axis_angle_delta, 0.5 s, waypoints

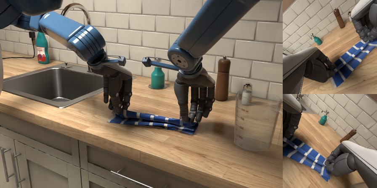R 596 -398 951, 2 0 -100, 97 23 2, 0, tips 21 62 175, 33 75 179, 5 72 179, -18 70 173, -39 73 155. L 541 -174 949, 2 0 -100, -100 -10 -1, 0, tips 22 -59 176, 33 -76 179, 4 -70 178, -18 -70 173, -39 -73 155. Camera -228 -779 1347, 78 52 -33, 56 -83 0

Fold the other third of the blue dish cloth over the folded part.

right position: -0.3 -0.1 -0.3; thumb: 0.2 0.4 -0.4; index: -0.3 0.1 -0.3; middle: 0.1 0.8 -0.2; ring: -0.1 1.5 0.1; little: -0.2 1.0 0.1
left position: -0.4 -0.1 -0.3; gripper: 0.0; thumb: 0.1 -0.8 -0.5; index: -0.3 -0.1 -0.2; middle: 0.1 -1.0 -0.1; ring: 0.0 -1.0 0.0; little: -0.3 -1.4 0.1
